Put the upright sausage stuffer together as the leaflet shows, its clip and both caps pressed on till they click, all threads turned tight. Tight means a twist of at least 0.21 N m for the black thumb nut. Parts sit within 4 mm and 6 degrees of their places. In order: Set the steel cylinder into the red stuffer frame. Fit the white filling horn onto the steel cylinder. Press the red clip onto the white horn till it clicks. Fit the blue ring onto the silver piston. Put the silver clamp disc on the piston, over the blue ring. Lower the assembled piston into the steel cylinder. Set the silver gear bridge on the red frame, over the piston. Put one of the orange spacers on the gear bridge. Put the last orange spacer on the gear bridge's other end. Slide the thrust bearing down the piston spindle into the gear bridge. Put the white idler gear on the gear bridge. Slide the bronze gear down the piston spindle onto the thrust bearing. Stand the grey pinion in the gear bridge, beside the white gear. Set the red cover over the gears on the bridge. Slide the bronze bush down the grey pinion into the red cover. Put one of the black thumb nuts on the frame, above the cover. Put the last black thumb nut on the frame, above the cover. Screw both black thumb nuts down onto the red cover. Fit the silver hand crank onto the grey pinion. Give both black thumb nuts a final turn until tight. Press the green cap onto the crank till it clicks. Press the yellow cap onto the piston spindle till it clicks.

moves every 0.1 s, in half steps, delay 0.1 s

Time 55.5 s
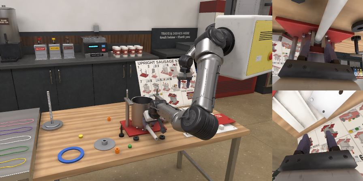C519 R584612597499600500400499504048e640520635 L518640516477580556407499463043e556586415

hold
hold
hold
L500500500500500500500
hold
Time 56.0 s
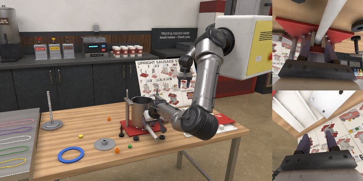C519 R584612597499600500400499504048e640520635 L518640516477580555407499463043e556586415

hold
hold
L500500500500500500511
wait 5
L501500497
L502494492
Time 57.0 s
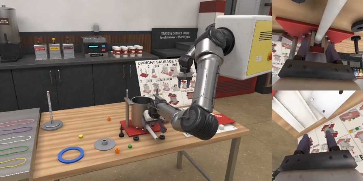C519 R584612597499600500400499504048e640520635 L518640516477580555407499463054e556586415

L503468485498500501500
L498446473496502505481
L481450448489506513500
L463468425476512523500
L445488402465518532500
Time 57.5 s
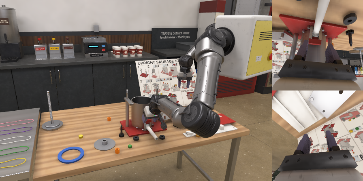C519 R584612597499600500400499504048e640520635 L517631510475581553407494465048e554578409

L432500392457520537500
L421508389450522537500
L414510393445524537500e476452484
L407510397441526535500e497486495
L404512401437524530500e516522504
